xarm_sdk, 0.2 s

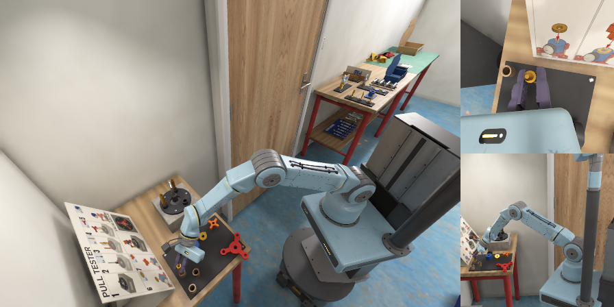R 771 89 68, 47 57 -68, 77 -64 0, 15. Base. Camera 625 420 870, -14 -74 -66, -98 20 -2
arm.set_servo_cartesian([770.7, 88.6, 68.3, -179.7, -47.4, 49.9])
arm.set_gripper_position(178)
base.move(0.0, 0.0, 0.0)

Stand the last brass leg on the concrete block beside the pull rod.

arm.set_servo_cartesian([770.8, 88.4, 75.3, -179.9, -47.3, 50.0])
arm.set_gripper_position(3)
